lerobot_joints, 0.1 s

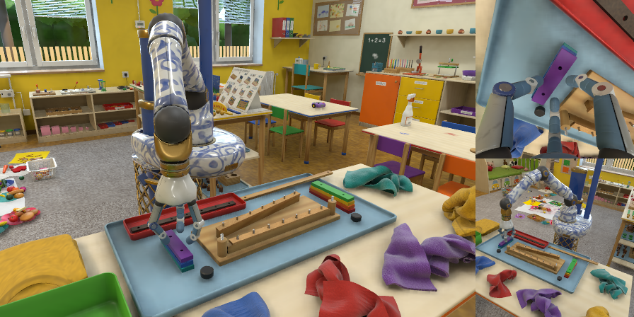R joints 49 48 16 83 -15 52 -110, 483 -340 56, 0 0 -100, 15 99 0, 42, tips 0 -29 147, 25 14 147, -25 14 147. Torso joints 464. Base. Camera 1041 -669 466, -70 63 -34, 67 74 1
{"j1.pos": 48.9, "j2.pos": 47.6, "j3.pos": 15.8, "j4.pos": 82.7, "j5.pos": -15.1, "j6.pos": 51.7, "j7.pos": -110.1, "grip.pos": 30, "thumb_x.pos": 0.0, "thumb_y.pos": -29.3, "thumb_z.pos": 146.7, "index_x.pos": 25.2, "index_y.pos": 14.3, "index_z.pos": 146.7, "middle_x.pos": -25.1, "middle_y.pos": 14.1, "middle_z.pos": 146.9, "t1.pos": 463.5, "forward.pos": 0.0, "left.pos": 0.0, "turn_left.pos": 0.0}

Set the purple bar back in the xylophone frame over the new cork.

{"j1.pos": 48.8, "j2.pos": 48.0, "j3.pos": 15.7, "j4.pos": 83.2, "j5.pos": -15.3, "j6.pos": 50.9, "j7.pos": -109.9, "grip.pos": 30, "thumb_x.pos": 0.0, "thumb_y.pos": -29.7, "thumb_z.pos": 146.7, "index_x.pos": 25.2, "index_y.pos": 14.3, "index_z.pos": 146.6, "middle_x.pos": -25.3, "middle_y.pos": 14.1, "middle_z.pos": 146.8, "t1.pos": 463.6, "forward.pos": -0.1, "left.pos": -0.1, "turn_left.pos": 0.0}
